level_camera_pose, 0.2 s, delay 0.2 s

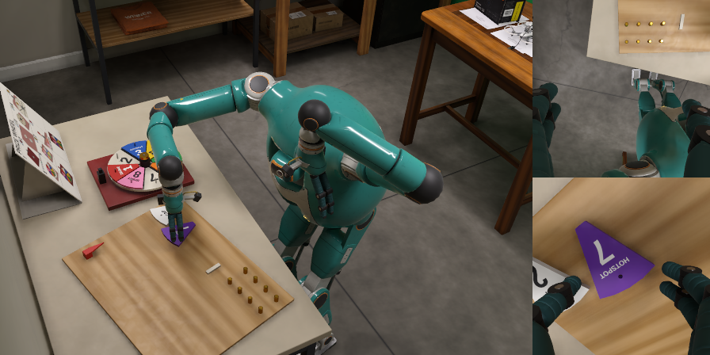R -241 1367 1299, 0 100 0, 17 0 -98, 85, tips 0 -52 145, 12 50 147, -12 50 147. L 127 1015 1081, 0 100 0, -61 0 79, 126, tips 0 75 145, 12 -74 147, -12 -74 147. Base. Camera 1426, 2 67 75, 100 -3 0
R440842575500600500517500402085t500500500i500500500m500500500 L532754520500600500439500579126t500500500i500500500m500500500 B500500500

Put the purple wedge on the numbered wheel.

R440850575499600498518498402086t500499500
